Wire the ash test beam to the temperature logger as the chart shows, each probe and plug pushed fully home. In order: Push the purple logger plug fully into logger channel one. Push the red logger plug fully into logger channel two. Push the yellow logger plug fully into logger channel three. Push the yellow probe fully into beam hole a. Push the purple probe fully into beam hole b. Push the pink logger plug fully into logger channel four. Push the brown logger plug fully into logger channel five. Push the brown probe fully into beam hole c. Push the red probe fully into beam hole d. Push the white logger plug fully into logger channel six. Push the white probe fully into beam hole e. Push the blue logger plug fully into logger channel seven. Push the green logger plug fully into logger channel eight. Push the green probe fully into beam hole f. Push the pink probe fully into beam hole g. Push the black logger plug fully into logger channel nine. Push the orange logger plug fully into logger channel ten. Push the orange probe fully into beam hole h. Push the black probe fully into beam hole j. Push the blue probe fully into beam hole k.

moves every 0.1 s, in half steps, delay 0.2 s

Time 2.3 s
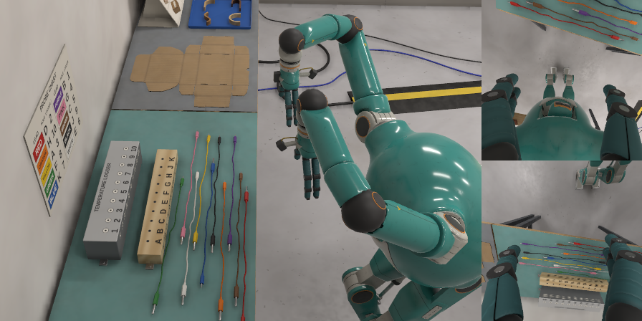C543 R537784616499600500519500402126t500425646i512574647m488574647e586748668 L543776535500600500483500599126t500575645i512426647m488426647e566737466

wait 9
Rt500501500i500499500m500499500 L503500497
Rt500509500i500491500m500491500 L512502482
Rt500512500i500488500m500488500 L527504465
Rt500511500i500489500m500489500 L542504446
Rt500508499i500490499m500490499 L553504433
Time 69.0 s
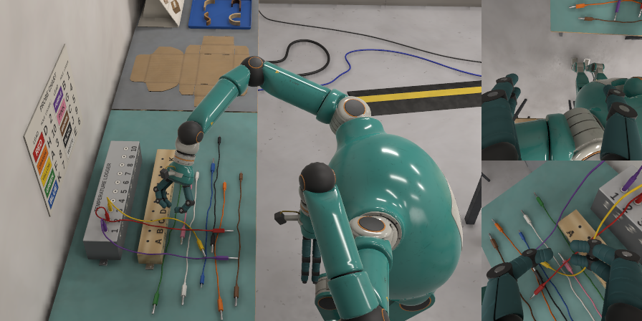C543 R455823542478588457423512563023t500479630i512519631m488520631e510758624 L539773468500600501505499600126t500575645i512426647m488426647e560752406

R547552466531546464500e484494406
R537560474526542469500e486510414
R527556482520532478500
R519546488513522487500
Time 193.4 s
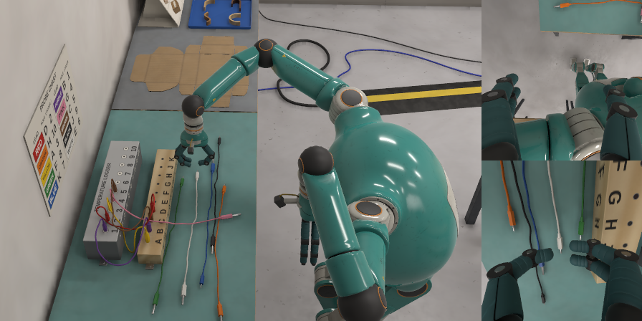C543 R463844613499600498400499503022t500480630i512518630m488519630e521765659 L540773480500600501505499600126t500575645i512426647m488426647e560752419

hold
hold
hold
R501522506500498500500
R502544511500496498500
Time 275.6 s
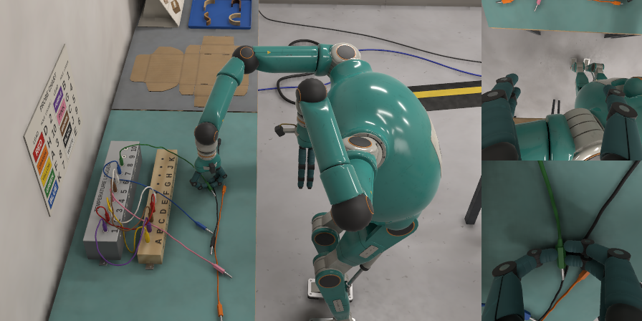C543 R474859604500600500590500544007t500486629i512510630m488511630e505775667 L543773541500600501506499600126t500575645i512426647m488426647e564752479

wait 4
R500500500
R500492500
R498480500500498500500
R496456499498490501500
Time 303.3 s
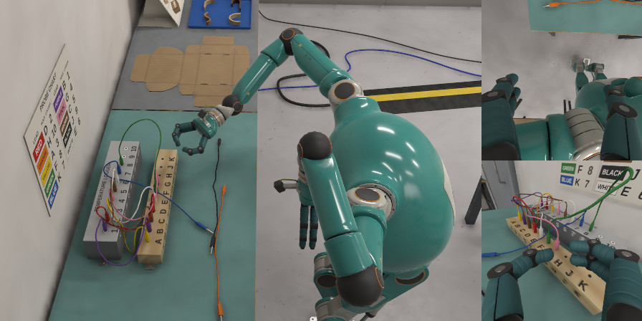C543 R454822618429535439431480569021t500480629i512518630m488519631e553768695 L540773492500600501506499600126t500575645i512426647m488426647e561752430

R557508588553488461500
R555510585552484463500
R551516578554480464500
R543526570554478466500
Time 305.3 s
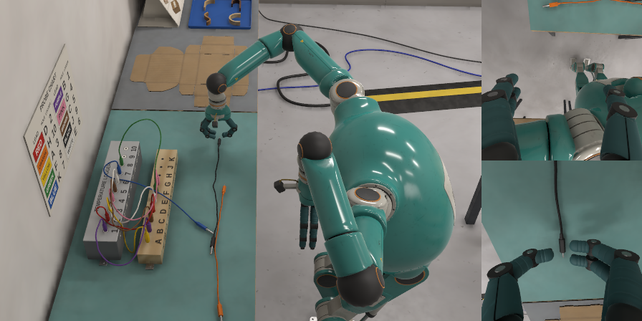C543 R481853657500600500400500506021t500480629i512518630m488519631e544770691 L540773492500600501506499600126t500575645i512426647m488426647e561752430

R500528500
hold
R500504500
hold
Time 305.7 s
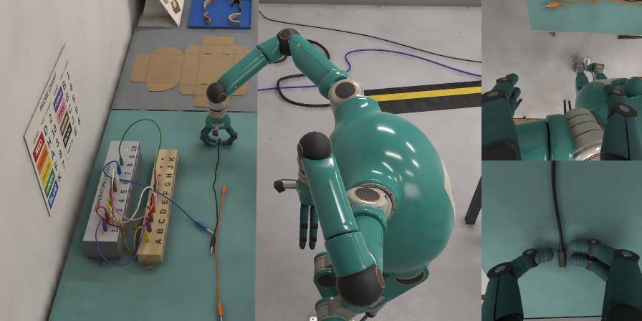C543 R482860657500600500400500506021t500480629i512518630m488519630e542773690 L540773492500600501506499600126t500575645i512426647m488426647e561752430

hold
hold
Rt500505500i500495500m500495500
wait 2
Rt500503500i500495500m500495500
Rt500503500i500495500m500495500
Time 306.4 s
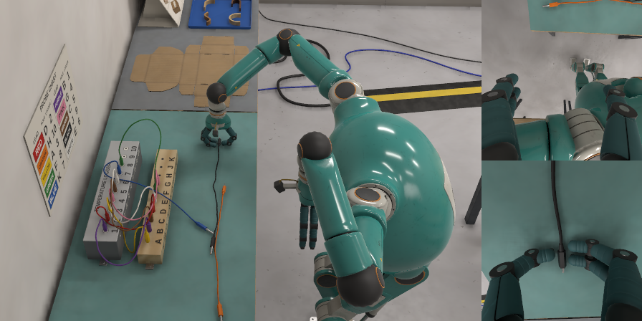C543 R481860657500600500400500506013t500484629i512515630m488515630e542773690 L540773492500600501506499600126t500575645i512426647m488426647e561752430

Rt500503500m500495500
Rt500501500i500495500m500498500
Rt500498500i500495500m500501500
Rt500503498i500498499m500497499
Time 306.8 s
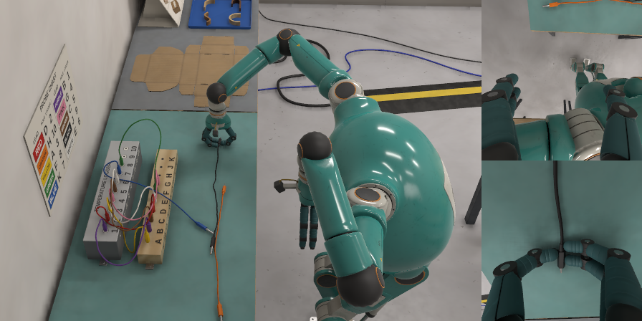C543 R481860657500600500400500506007t500487630i512510630m488511631e542773690 L540773492500600501506499600126t500575645i512426647m488426647e561752430

Ri500498499
Rt500505498i500499498m500496498
R500502502m500497499
Ri500498499
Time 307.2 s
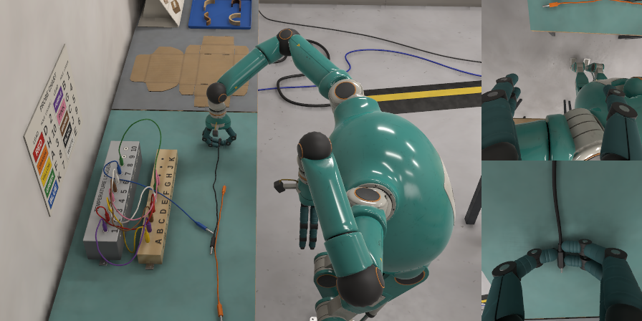C543 R481860657500600500400500506006t500486629i512508630m488510631e542773690 L540773492500600501506499600126t500575645i512426647m488426647e561752430

hold
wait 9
R500500500
R500492500
R498478500500500502500
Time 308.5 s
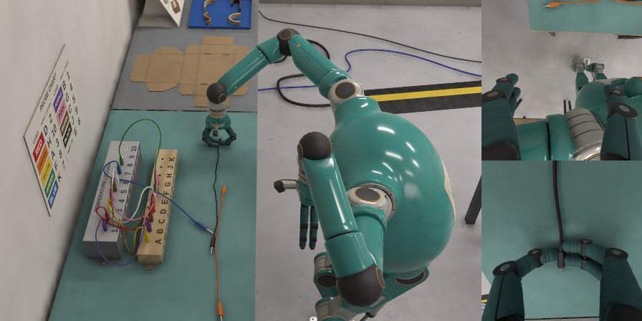C543 R481860657500600500400500506005t500487629i512509630m488510631e542773690 L540773492500600501506499600126t500575645i512426647m488426647e561752430

R492454498498504508500m500496499
R491434502499510514500t500504499
R492420515499522522500t500504498i500497498m500496498
R497418530497534528500t500505497i500496498
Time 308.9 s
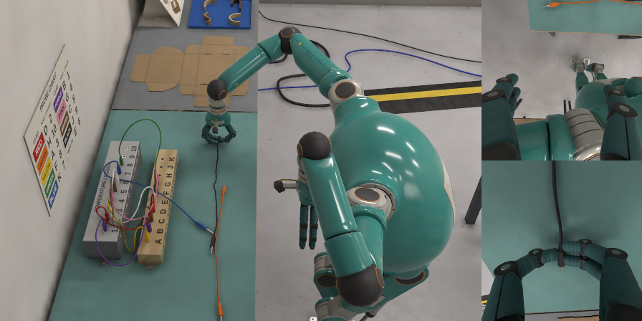C543 R480853657496600500400496508004t500488629i512508630m488509631e546769692 L540773492500600501506499600126t500575645i512426647m488426647e561752430

R504426550494546532500t500506497m500495497
R509438566494552534500
R505450563490554533500
R493456546486552534500t500507496i500494498m500493497
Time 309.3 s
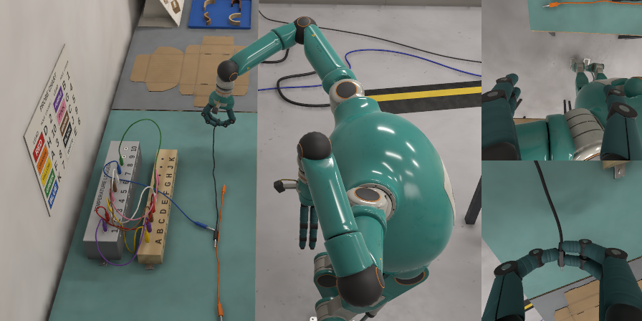C543 R480836666475597502410476535004t500488629i512508630m488509631e563762697 L540773492500600501506499600126t500575645i512426647m488426647e561752430

R467464510477542536500
R442472476469534536500t500508495i500493497m500492496
R422478446460526536500
R410482429454518538500t500510494i500493495m500492495
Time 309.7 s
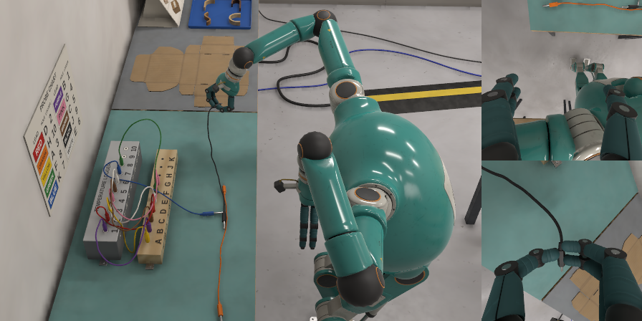C543 R475827672451587502436463568003t500488630i512508631m488509631e571760698 L540773492500600501506499600126t500575645i512426647m488426647e561752430

R406484422450508537500e454516493
R404484419449498539500e447518489
R402482419449490539500t500511493i500492495m500491495
R402486419452484538500
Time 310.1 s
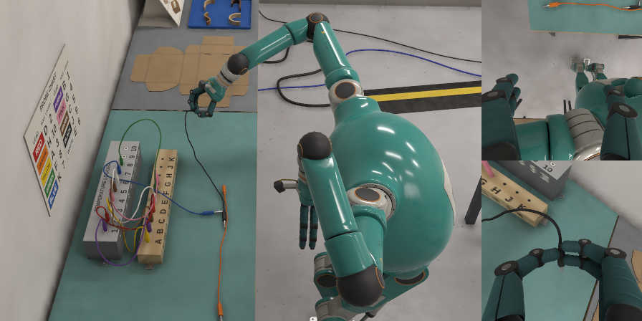C543 R455822656429568481453475585003t500488630i512508631m488509631e561764697 L540773492500600501506499600126t500575645i512426647m488426647e561752430

R402486421456482539500t500512492i500491494m500490494
R404490421460484540500e421578469
R407498426462486536500e419592460 Le502498500
R411510435468490529500t500513491i500490494m500489494e419588445
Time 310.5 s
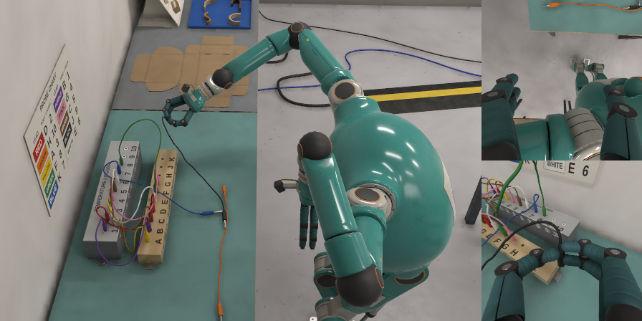C543 R434818638418534454449490585003t500488630i512508631m488509631e544775692 L540773492500600501506499600126t500575645i512426647m488426647e560752430

R417514443473494524500e423574436
R424530447479498518500t500514490i500489493m500488493
R435530455489500512500
R445524462494500507500
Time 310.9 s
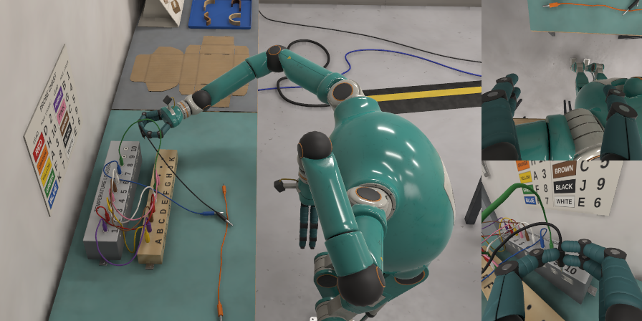C543 R415819624417506444444499583003t500488630i512508631m488509631e528791679 L540773492500600501506499600126t500575645i512426647m488426647e561752430

R461518472t500515488i500488492m500487492
R476514482
R487508493
Rt500517487i500487491m500486491
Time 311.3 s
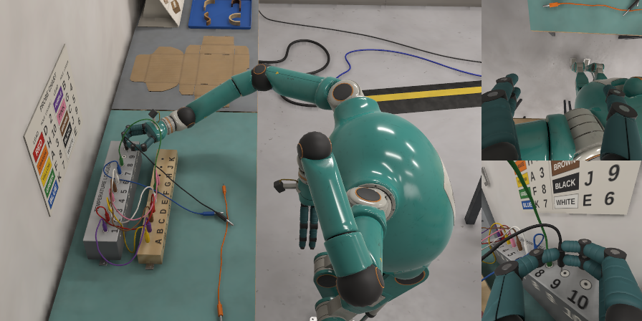C543 R405824617418500443443500582003t500488630i512508631m488509631e520796668 L540773492500600501506499600126t500575645i512426647m488426647e561752430

hold
hold
Rt500518486i500486490m500485490
hold
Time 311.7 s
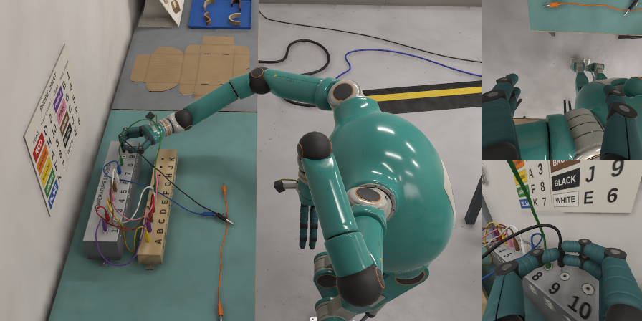C543 R404824616417500444444500583003t500488630i512508631m488509631e519797668 L540773492500600501506499600126t500575645i512426647m488426647e561752430

hold
R498504501500500502500t500519485i500485490m500484490
R497508503501500504500
R497510503501500504500t500520484i500484489m500483489
R498508501
R500508502
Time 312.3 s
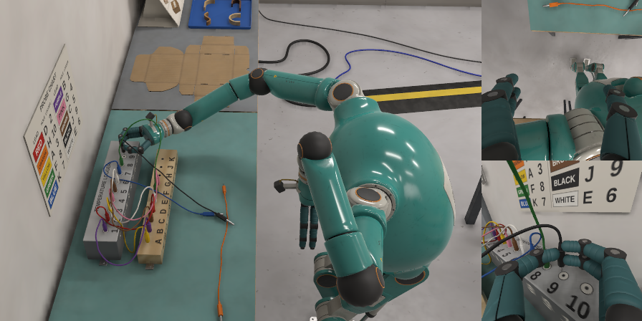C543 R403826617417499444444498583003t500489630i512508631m488509631e519798667 L540773492500600501506499600126t500575645i512426647m488426647e561752430

R500508500
R500510500
R500510500
R500512500
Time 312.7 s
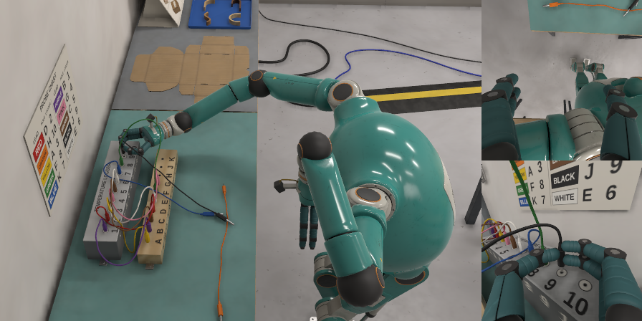C543 R403827617417498444444498583003t500489630i512508631m488509631e518799666 L540773492500600501506499600126t500575645i512426647m488426647e561752430

R500516500
R500522500
R500526500
R500524500
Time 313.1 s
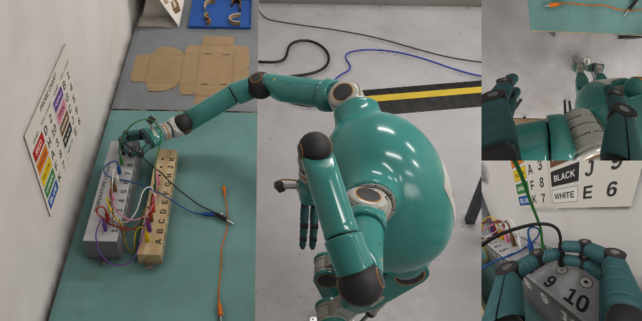C543 R403829617417498444444498583003t500489630i512508631m488509631e518801665 L541773492500600501506499600126t500575645i512426647m488426647e561752430

R502528500
R502532500
R500532500
hold
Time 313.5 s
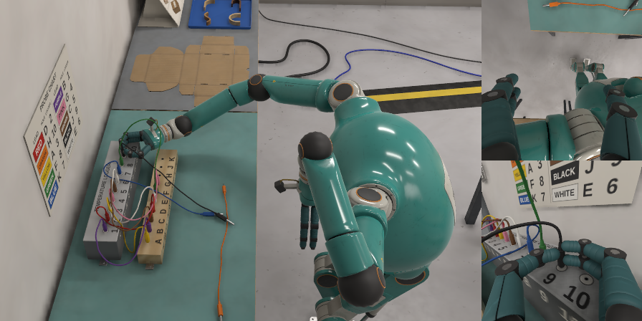C543 R403831617417497444444498583003t500489630i512508631m488509631e518802664 L541773492500600501506499600126t500575645i512426647m488426647e561752430

hold
hold
R500518500t500511492i500491495m500491495
R500510500t500500501i500499500m500499500
R500506500t500498500i500501500m500501500
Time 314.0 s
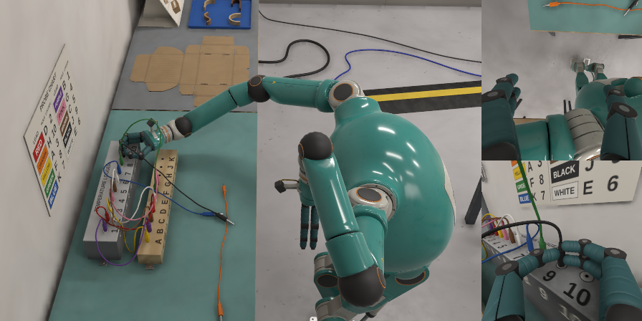C543 R403831617417497444444498583003t500489630i512508631m488509631e518802664 L541773492500600501506499600126t500575645i512426647m488426647e561752430

R500502500t500497500i500503500m500503500
R498498500t500496500i500505500m500504500
Rt500492500i500509500m500509500
R500498500i500509500
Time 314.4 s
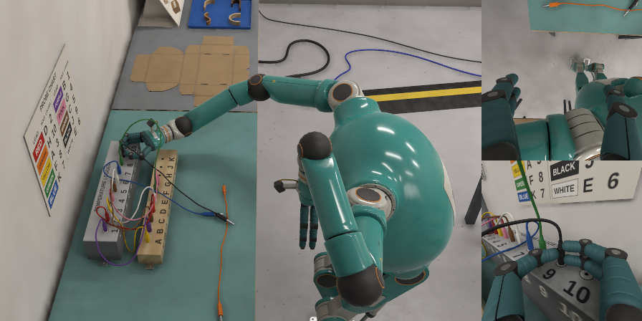C543 R403831617417499444444498583008t500486630i512510631m488511631e518801665 L540773492500600501506499600126t500575645i512426647m488426647e561752430

R504500501t500496499m500506499
R511500507
R519498515
R536488523500500498500
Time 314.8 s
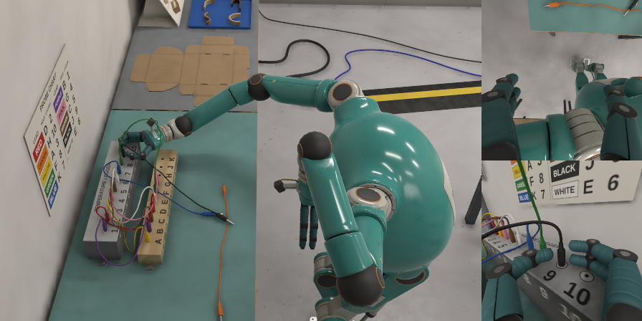C543 R404831618417498444444498583022t500480629i512518631m488519631e519801666 L540773492500600501506499600126t500575645i512426647m488426647e561752430

R549478526505500497500
R565462522513498491500
R578454511519496482500
R593454490531494475500
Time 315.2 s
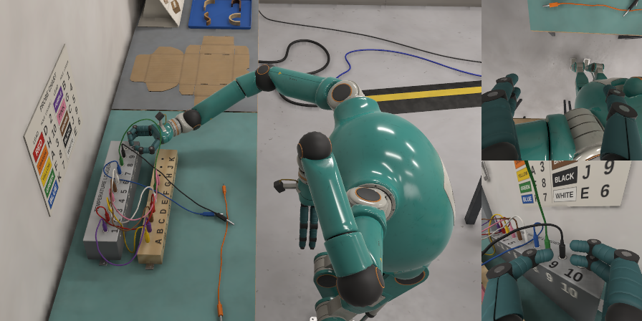C543 R414826623417504444444496583022t500480629i512519631m488519630e528796678 L540773492500600501506499600126t500575645i512426647m488426647e561752430

R608466471541492467500
R615482458550490465500
R617498450556490464500
R611504449561486468500
